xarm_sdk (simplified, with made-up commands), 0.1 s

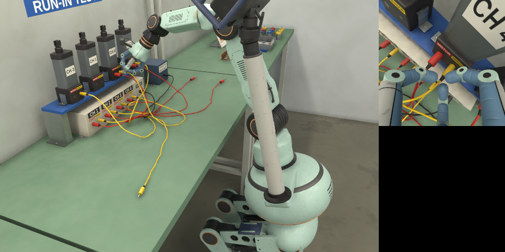R 623 -47 171, 59 24 -77, 30 -95 -6, 15, tips 0 -16 132, 13 7 131, -12 9 132. Base. Camera -189 1077 631, 36 -80 -48, -92 -40 -3
arm.set_servo_cartesian([622.5, -47.4, 171.2, -175.2, -39.4, 14.3])
arm.set_gripper_position(88)
arm.move_thumb(0.0, -16.3, 132.1)
arm.move_index(13.0, 7.1, 131.0)
arm.move_middle(-11.6, 9.2, 131.8)
base.move(0.0, 0.0, 0.0)

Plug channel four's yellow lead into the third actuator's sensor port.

arm.set_servo_cartesian([600.4, -49.1, 193.2, -175.2, -39.4, 14.4])
arm.set_gripper_position(155)
arm.move_thumb(0.0, -21.4, 133.0)
arm.move_index(17.4, 9.9, 132.8)
arm.move_middle(-17.6, 10.2, 132.8)
